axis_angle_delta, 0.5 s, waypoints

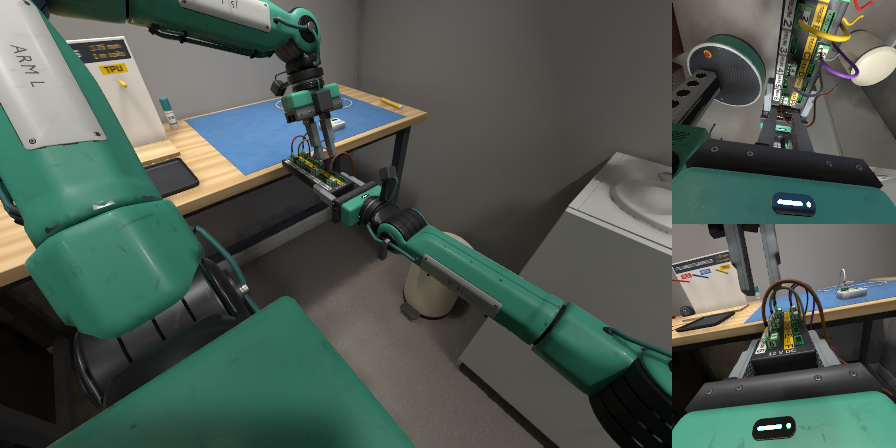R 441 482 865, -1 100 1, 100 1 0, 70. L 430 488 948, 1 -37 -93, 100 1 1, 21. Camera 108 68 1210, 48 58 -66, 77 -64 0

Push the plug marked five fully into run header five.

right position: -0.1 0.1 -5.5; rotation: -0.54 -0.07 -0.84 0.3; gripper: 6.0
left position: 1.3 4.9 -1.2; rotation: 0.59 -0.35 -0.72 0.6
